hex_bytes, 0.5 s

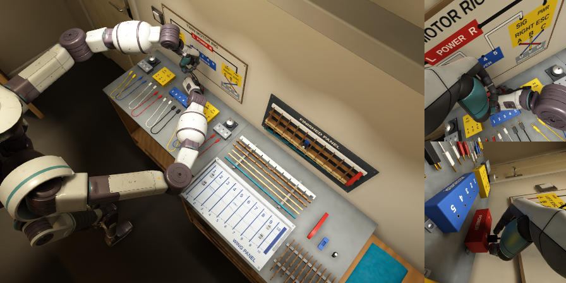R -92 1365 1023, 41 65 63, -71 -21 68, 14, tips 20 35 152, 23 83 155, 9 56 82. L -126 1166 954, -14 96 -25, -68 -28 -68, 0, tips 24 -49 134, 28 -66 136, 9 -56 78. Base. Camera 1421, -1 90 43, 100 1 0

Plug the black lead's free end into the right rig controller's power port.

82882163F82A8017D2E2F7FF81B80C80A7E67FD8017F1857800800800800800800FFF800800800800800800800800800800800800
